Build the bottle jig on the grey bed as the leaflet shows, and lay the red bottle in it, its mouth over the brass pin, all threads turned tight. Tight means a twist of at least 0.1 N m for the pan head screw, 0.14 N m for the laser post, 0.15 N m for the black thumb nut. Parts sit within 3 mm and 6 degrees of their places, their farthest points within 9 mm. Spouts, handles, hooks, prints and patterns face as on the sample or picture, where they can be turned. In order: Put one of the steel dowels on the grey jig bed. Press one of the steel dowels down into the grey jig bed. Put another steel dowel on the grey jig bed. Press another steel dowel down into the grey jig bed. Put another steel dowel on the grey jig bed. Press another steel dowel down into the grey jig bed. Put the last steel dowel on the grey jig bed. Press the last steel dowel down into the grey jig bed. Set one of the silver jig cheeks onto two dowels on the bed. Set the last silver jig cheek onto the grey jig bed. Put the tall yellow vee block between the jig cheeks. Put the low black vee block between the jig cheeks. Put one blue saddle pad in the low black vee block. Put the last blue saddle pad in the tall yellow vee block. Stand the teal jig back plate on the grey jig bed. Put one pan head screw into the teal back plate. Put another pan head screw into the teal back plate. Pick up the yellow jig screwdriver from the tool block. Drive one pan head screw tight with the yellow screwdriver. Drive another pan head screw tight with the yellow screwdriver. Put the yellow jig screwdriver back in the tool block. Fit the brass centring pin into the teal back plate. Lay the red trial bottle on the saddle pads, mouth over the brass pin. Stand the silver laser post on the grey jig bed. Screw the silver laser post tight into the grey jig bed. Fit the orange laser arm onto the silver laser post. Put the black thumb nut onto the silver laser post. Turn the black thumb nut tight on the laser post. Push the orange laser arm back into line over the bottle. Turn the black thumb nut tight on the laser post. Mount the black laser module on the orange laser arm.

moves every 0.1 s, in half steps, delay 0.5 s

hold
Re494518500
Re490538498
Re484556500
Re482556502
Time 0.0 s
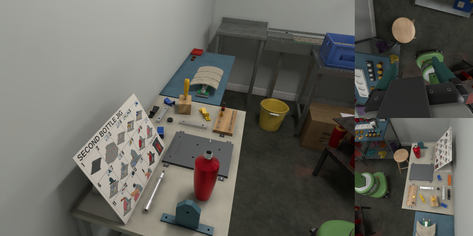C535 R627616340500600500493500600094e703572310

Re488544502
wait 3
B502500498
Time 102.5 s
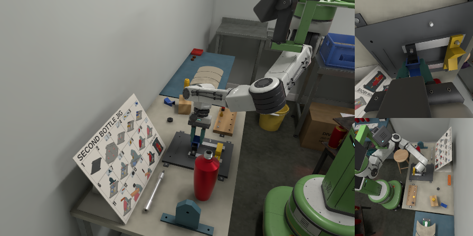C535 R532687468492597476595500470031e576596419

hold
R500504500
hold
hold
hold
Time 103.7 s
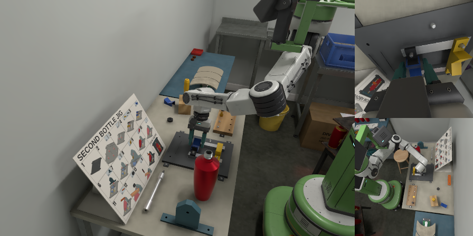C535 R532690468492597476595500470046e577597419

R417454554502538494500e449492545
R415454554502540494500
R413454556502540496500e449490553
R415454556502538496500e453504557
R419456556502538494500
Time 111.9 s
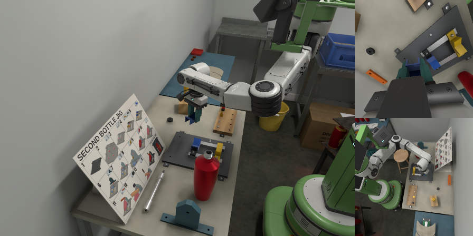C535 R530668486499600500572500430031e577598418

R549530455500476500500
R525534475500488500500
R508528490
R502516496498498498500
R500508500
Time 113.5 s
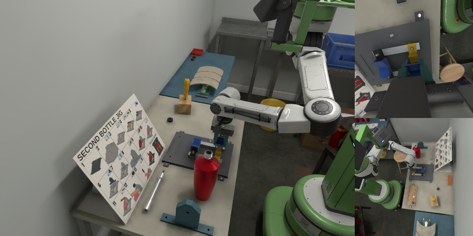C535 R557681460500600500595500470031e615604405

R500526500
R500516500
hold
hold
R500502500500500502515
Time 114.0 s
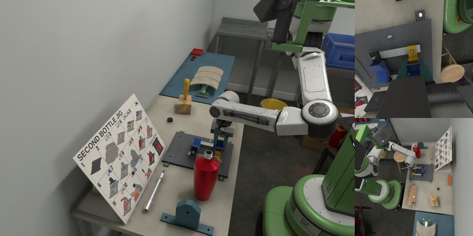C535 R557686461500600499596500471031e615607406

hold
R500502500500500500500
hold
hold
hold
hold
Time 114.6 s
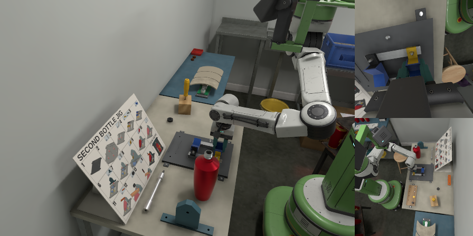C535 R557689461500600500596500471031e615608406

hold
R500472500
R496444498500498500494
R484432496500492500500
R464432491500486500500
R442428487500476500500
R424426480500468500500
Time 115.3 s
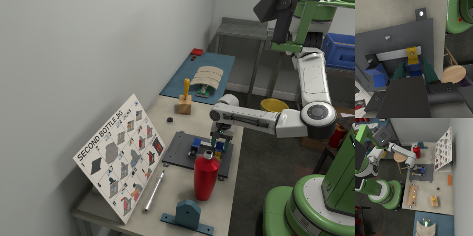C535 R557689461500600500596500471046e615609407

R415428478500466500500
R413428478500464500500
R415428478500464500500e442460509
R417428476500464500500
R415430472500464500500
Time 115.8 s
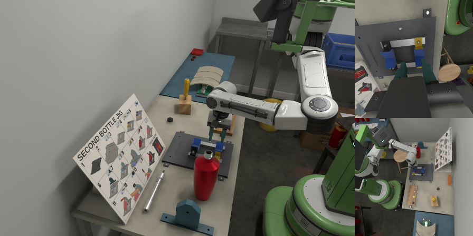C535 R550673459500600499598500481040e611601405

R417434466500464502500
R421448448500462502500
R430464428500462500500
R440480410500462500500
R451494399498464502500e484510510
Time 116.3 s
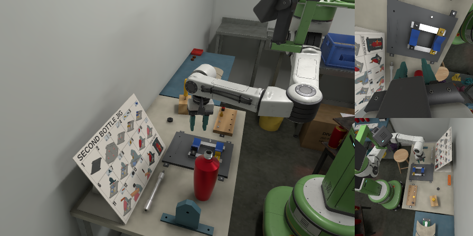C535 R527653453500600500599500513040e596592407

R457502393498464502500e490510508
R465508391500464500500e486508510
R485516390500462500500
R507526392498462500500
R527534395498462502500
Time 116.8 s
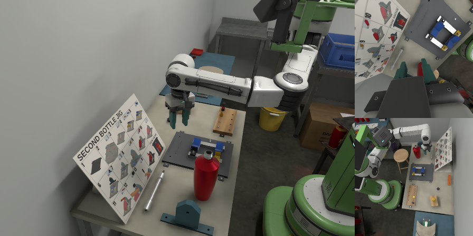C535 R508641437501600500589499546040e586586411

R539540399498464502500
R547542401498464500500
R548540403498464500500
R548542405500466500500
R544542411500468500500
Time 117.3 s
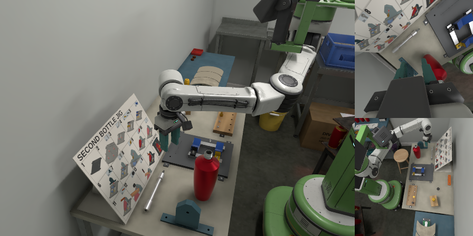C535 R501644409501600501568499573040e583588412

R532544437498476500500
R519542466498486500500
R506532486
R502520496
R500510500
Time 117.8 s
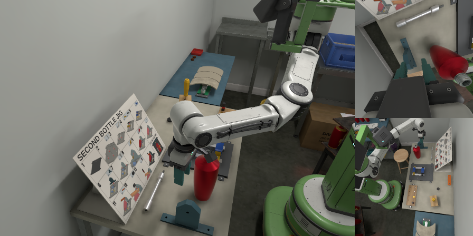C535 R513655383500600500541500591040e591593409

R500504500
hold
hold
hold
hold
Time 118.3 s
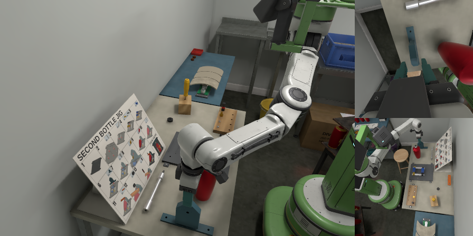C535 R517664374500600500529500596040e591597410

hold
R500520500
R502542500
R502550502
R502544500
R500526500
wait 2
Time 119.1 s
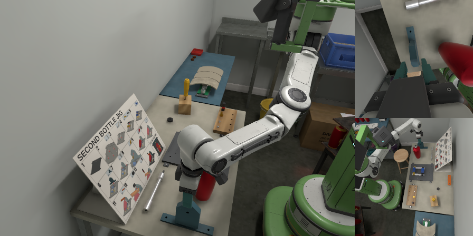C535 R517666374500600500529500596040e591598411

R502500500500500500460
hold
hold
hold
hold
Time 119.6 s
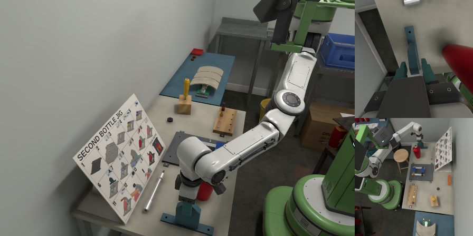C535 R518675374500600500529500596040e589602413

hold
hold
hold
hold
hold
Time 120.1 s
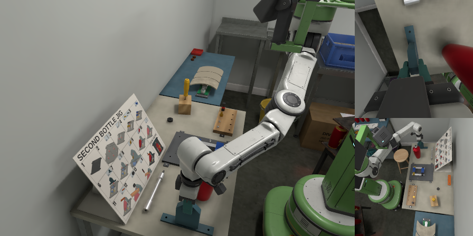C535 R518675374500600500530500596024e589602413

hold
hold
hold
hold
hold
R500498500500500500516
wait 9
R500476500
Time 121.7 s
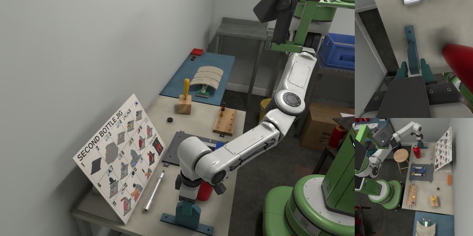C535 R518675374500600500529500596040e589602413

R500452500
R498436500
R498438502e510468488
Re502478492
R500496498
R498514500
R498510500
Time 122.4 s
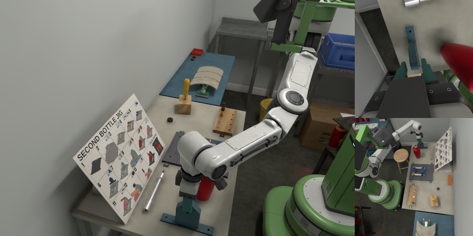C535 R518669374500600500530500596040e590600411

R500506500
R502504502
hold
R500500500
hold
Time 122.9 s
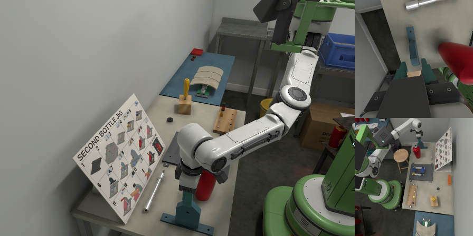C535 R517664374500600500530500596040e591597410

hold
hold
R502520500
R502540498
R502550500
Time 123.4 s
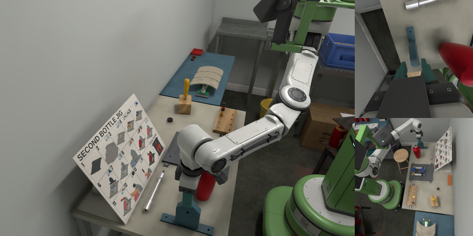C535 R517665374500600500529500596040e591597410

R502544500
R502528500
R500508498500500502500
hold
R502500500500500500460
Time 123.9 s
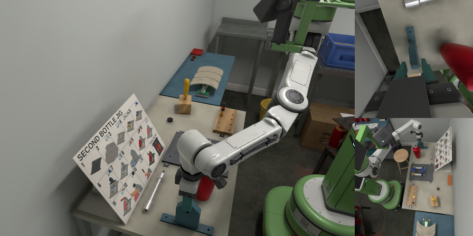C535 R517670373500600500529500596040e590599411

hold
hold
hold
hold
hold
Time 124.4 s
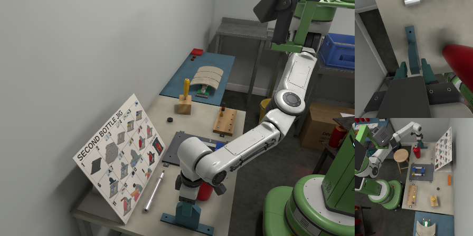C535 R518675373500600500529500596040e589602413

hold
hold
hold
hold
hold
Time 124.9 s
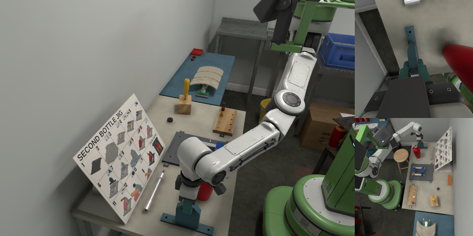C535 R518675373500600500529500596024e589602413

hold
hold
R500498500500500500516
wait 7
R500476500
R500452500
R500436500
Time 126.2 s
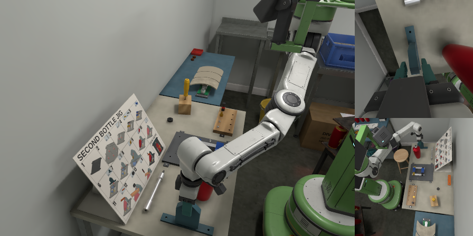C535 R518675373500600500529500596040e589602413

R498438502
hold
R498496500
R500512500
R500512500
hold
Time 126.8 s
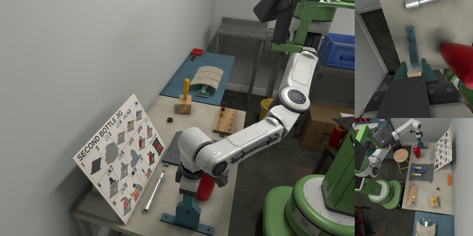C535 R517665373500600500530500596040e591599411

R500504500
hold
hold
hold
hold
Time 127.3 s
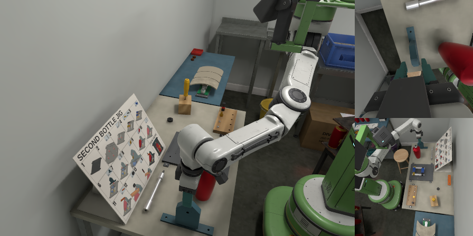C535 R517665374500600500529500596040e591598410

hold
R502520500
R502540500
R502550502e494518510
R502544502e492512508
R502526500
R502510500
hold
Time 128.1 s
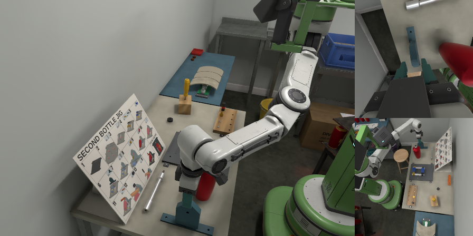C535 R517666373500600500529500596040e591599411

R500498500500500500460
hold
hold
hold
hold
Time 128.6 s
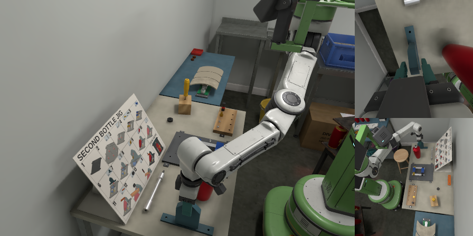C535 R518675374500600500530500596040e589602412

hold
hold
hold
hold
hold
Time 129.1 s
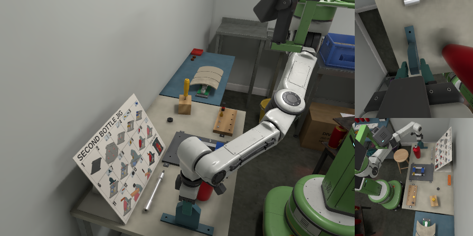C535 R518675374500600500530500596030e589602413

hold
hold
hold
hold
hold
R500500500500500500516
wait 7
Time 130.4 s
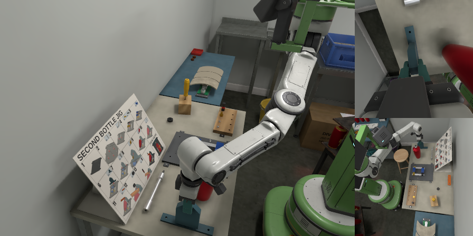C535 R518675374500600500529500596025e589602412

R502476500
R500452500
R500434500
R498438502
hold
R500496500
R500512500
